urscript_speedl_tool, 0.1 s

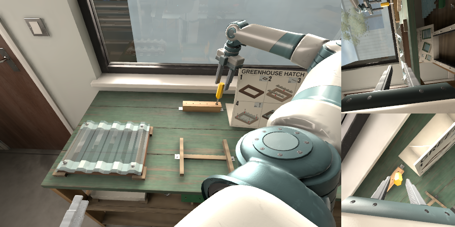R 266 463 693, -1 100 1, 47 2 -88, 55. L -296 574 170, 4 -1 100, 0 100 1, 40. Base. Head -45 44. Camera 642, 0 70 72, 100 0 0

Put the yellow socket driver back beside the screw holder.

speedl(in_tool([-0.106, 0.109, -0.123, 0.00, 0.00, 0.00]), a=5) # right
rq_move(145) # right
speedl(in_tool([0.000, 0.000, 0.000, 0.00, 0.00, 0.00]), a=5) # left
rq_move(175) # left
set_base([0.000, 0.000, 0.00])
set_head([0.00, 0.00])
